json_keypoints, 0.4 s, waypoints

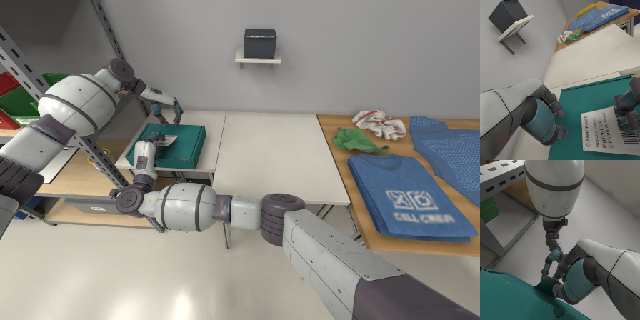R 736 323 103, 92 -6 -39, 39 -7 92, 13, tips 21 42 153, 30 75 155, 6 75 154. L 877 310 104, 0 0 -100, -41 91 0, 18, tips 21 -39 153, 30 -77 155, 6 -77 154. Base. Head 0 48. Camera 216 0 585, 67 0 -74, 0 -100 0
{"right": {"points": [625.9, 330.4, 150.4, 729.6, 324.4, 88.1, 742.3, 322.3, 118.0], "thumb": [21.4, 41.6, 152.8], "index": [30.3, 74.5, 154.6], "middle": [6.0, 74.6, 154.4]}, "left": {"points": [876.7, 310.4, 224.0, 869.5, 327.9, 103.9, 884.9, 293.1, 104.0], "thumb": [20.7, -38.7, 153.3], "index": [29.8, -77.1, 154.7], "middle": [5.6, -77.3, 154.4]}, "base": [0.0, 0.0, 0.000], "head": [0.001, 0.839]}

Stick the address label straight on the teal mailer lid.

{"right": {"points": [632.3, 329.4, 168.4, 736.3, 323.5, 106.5, 748.9, 321.3, 136.7], "thumb": [21.4, 40.6, 153.8], "index": [30.2, 74.6, 154.6], "middle": [6.0, 74.7, 154.4]}, "left": {"points": [877.0, 309.9, 240.6, 869.3, 327.3, 120.6, 885.2, 292.5, 120.6], "thumb": [20.8, -38.8, 153.4], "index": [29.8, -77.3, 154.3], "middle": [5.7, -77.4, 154.3]}}
